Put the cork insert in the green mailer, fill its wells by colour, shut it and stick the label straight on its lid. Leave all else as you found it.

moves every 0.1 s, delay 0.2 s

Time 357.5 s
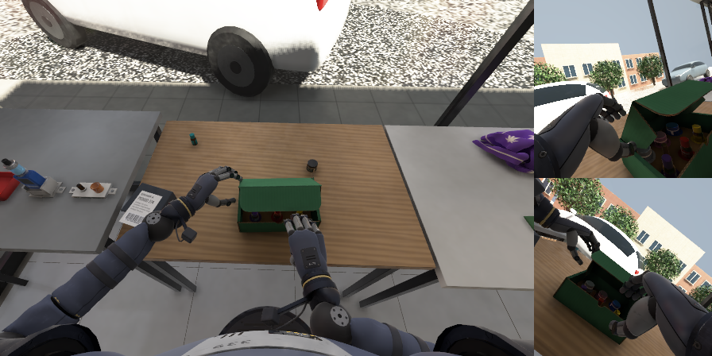C554 R512642304491581558488441580055t514511625i521582625m504582625r487582621l472584609e596622227 L474644341568564536475566430052t515487624i521419626m504419625r488419622l473417609e390618243 E500554

L517504499500493488500t500496500m500503500r500503500l500505500
L514504500500494488500t500495500i500502500r500504500
L510502501500496490500t501488498i500507499m500504499r500506500l500505500
L507501503501499492500t501485497i500509499m500505499l500504500
L506500504501501493500t501491498i500505499m500503499
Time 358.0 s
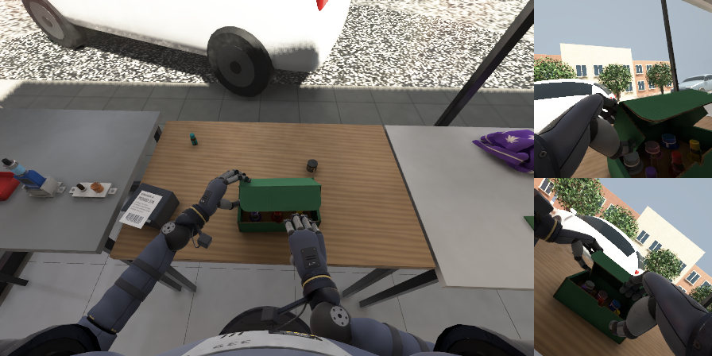C554 R512642304491581558488441580055t514511625i521582625m504582625r487582621l472584609e596622227 L481645341574554541489569428045t515482624i521422626m504422625r488422622l473422609e406628236 E500554

L505500503500502494500t500493499i500507499m500504500r500504500l500504500e512504503
L505500503500502495500t500495499i500508499m500504500r500505500l500504500e508503505
L505500504501502495500t500494499m500504500e509503506
R500498500t501504500i500496500m500497500r500497500l500497500 L504501504501503495500t500492499i500507499m500504500r500504500l500504500e510502506
R500491502499500500500t501507500m500498500 L504501504501503495500t500491498i500506499m500504500r500503500e509502506
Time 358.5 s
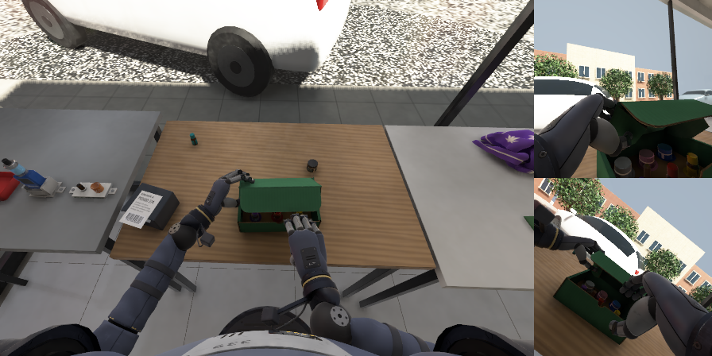C554 R512642304491581558488441580055t514511625i521582625m504582625r487582621l472584609e596622227 L485645343580544540498570428025t516469622i521431624m504428624r488430622l473428609e417632234 E500554

R499483505498501500500t500503500m500498500 L504501504501502496500t500491498i500507499m500505500r500503500l500504500e508502506
R497479515493503499500t500507499i500496500m500497500 L503500503t500492497i500508498m500505499r500503500l500504500e505502504
R495478525488505498500t500499500i499500500m500499500 L503499502t500492498i500508498m500505499r500504500l500504500
R493478532485506498500i500501500e462518540 L503498503t500492498i500508498m500504499
R492478536484505499500e457514549 L502498503501500500500t499498500i500503499m500501500r500503500l500502500
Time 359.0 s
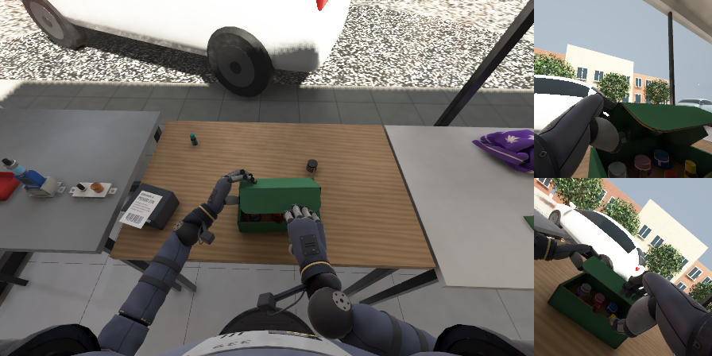C554 R512636307492584554489445583046t515517624i521578625m504579625r487580621l472581609e592624231 L487645344585537538501571430009t516460621i521439624m504435624r488435622l473433609e421633237 E500554

R493478535485505499500e454509550 L502498502t499501501i500502500m500500501r500503500l500502500
R494480530486505498500e456504546 L502498501t499500501i500503500m500500501l500503500
R495492522490504499500e472499531 L501498501t499499500
R497504515495502500500e489498514 L500498501t500496499m500502500r500502500l500502500
R500505508 Lt500495499l500502500
